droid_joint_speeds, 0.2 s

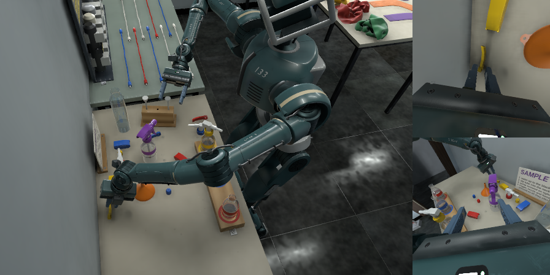R joints 105 78 -134 135 -11 1 81, 379 -135 221, 46 80 -38, 87 -50 -1, 72. L joints 86 20 -120 56 -87 43 122, 662 178 64, 38 -6 -92, -91 14 -38, 18. Torso joints 401. Base. Camera 522 753 1087, -20 -60 -78, -96 27 4

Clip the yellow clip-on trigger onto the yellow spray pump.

[0.00, 0.00, 0.00, 0.00, 0.00, 0.00, 0.00, 0.34, 0.00, 0.00, 0.00, 0.00, 0.00, 0.00, 0.00, 0.84, 0.000, 0.000, 0.000, 0.00]
